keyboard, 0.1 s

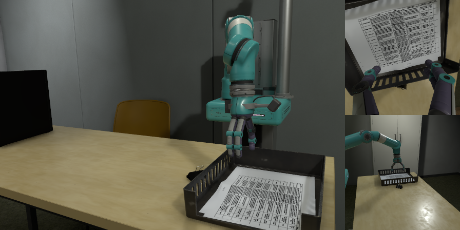R 166 212 672, 1 99 -14, -60 -10 -80, 87, tips 0 -51 123, 10 50 123, -10 50 123. Camera 323, -1 18 98, 100 3 0

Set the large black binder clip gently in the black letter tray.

> a19 r1 w13 k1 e4 l2 x9 index 0 -2 0 middle 0 -2 0
